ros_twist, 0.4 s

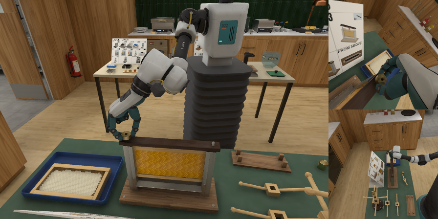R 551 -474 253, 1 1 -100, 17 -99 -1, 22, tips 15 29 124, 24 66 125, 6 66 124, -10 41 57, -21 40 52. Base. Camera 1013 -395 599, -86 7 -50, 9 100 -2

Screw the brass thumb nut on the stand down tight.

twist: {linear: {x: 0.001, y: 0.001, z: -0.001}, angular: {x: 0.00, y: -0.01, z: -0.74}}
gripper: {position: 0.007}
thumb: {thumb_x: 0.000, thumb_y: 0.000, thumb_z: 0.000}
index: {index_x: 0.000, index_y: 0.000, index_z: 0.000}
middle: {middle_x: 0.000, middle_y: 0.000, middle_z: 0.000}
ring: {ring_x: -0.002, ring_y: 0.002, ring_z: -0.002}
little: {little_x: -0.001, little_y: 0.003, little_z: -0.003}
cmd_vel: {linear: {x: 0.000, y: 0.000}, angular: {z: 0.000}}
